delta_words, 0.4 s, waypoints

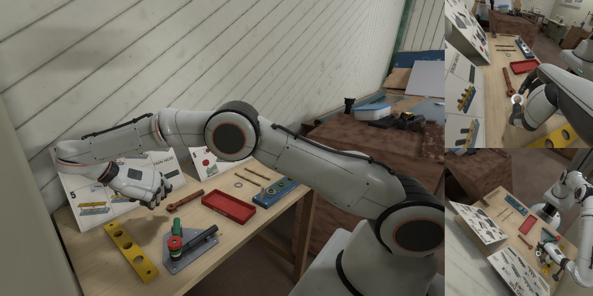R -253 466 647, -5 93 37, 99 0 13, 16, tips 25 39 155, 25 90 157, 9 62 95, -14 59 84, -31 58 76. Base. Camera 546, -1 39 92, 100 2 0

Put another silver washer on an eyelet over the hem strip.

R right 84 up 17 away 35 tipaway 0 close 14t500507498i501494497m500501496r499501496l500501497
